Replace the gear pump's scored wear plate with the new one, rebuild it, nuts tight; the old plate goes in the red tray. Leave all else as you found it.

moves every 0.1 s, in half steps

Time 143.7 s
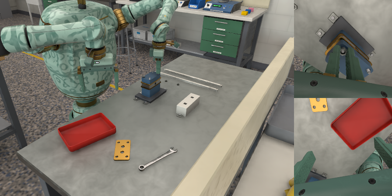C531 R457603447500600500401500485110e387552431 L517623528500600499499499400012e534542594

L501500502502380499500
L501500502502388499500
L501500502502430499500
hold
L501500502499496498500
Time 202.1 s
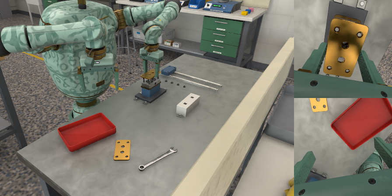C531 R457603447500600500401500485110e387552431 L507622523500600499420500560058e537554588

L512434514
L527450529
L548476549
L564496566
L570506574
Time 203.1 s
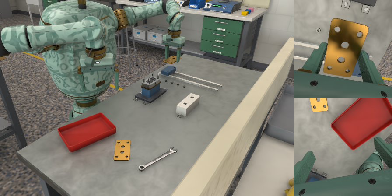C531 R457603447500600500401500485110e387552431 L539617555499600498420500560058e535560626

L569526570
L563538564e482526548
L549546551
L537550539
L526554527
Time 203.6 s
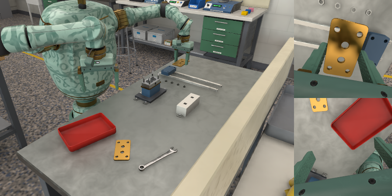C531 R457603447500600500401500485110e387552431 L553629569499600499420500560058e530567638

L520556521
L515558515
L507558510
L503552505
L501542502
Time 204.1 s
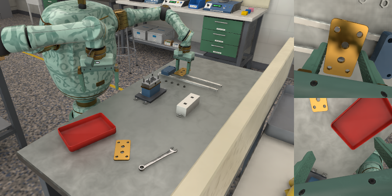C531 R457603447500600500401500485110e387552431 L556644572500600499420500560058e530572638

L501522502
L500506500
L498498501
hold
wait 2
L500504500
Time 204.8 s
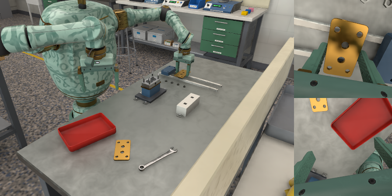C531 R457603447500600500401500485110e387552431 L556646572500600499420501560058e531573638

L500512500
L498516501
L498512501
L498506501501500502500
hold
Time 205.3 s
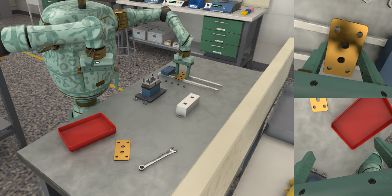C531 R457603447500600500401500485110e387552431 L556650572499600499420500560058e531574637

hold
L498502501500500500514
hold
hold
hold
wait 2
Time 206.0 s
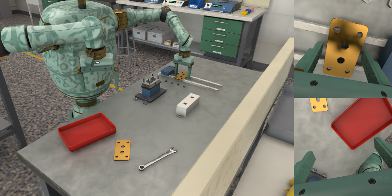C531 R457603447500600500401500485110e387552431 L556650572499600499420500560072e531574637

L500478500
L499456498
L495432496
L491416491e497472504
L481412481e502468495
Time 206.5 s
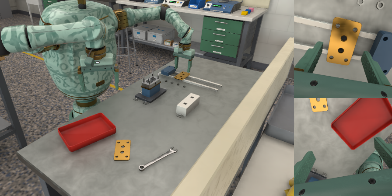C531 R457603447500600500401500485110e387552431 L555637571500600499420500560072e530570638

L467416468500500500504e506468486
L453430454
L443446444
L434468435
L430482431
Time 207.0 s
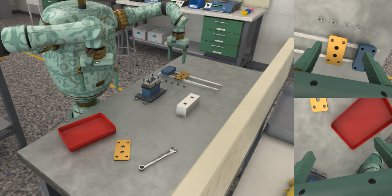C531 R457603447500600500401500485110e387552431 L542620558500600499420500560076e533562630

L429490429
L429494429
L429498429498500501500
L429498429
L429498429e503472412
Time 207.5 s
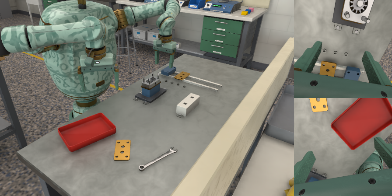C531 R457603447500600500401500485110e387552431 L523619538500600499420500560076e538555609

L430500431
L434510435
L443524444
L468544465
L489556488
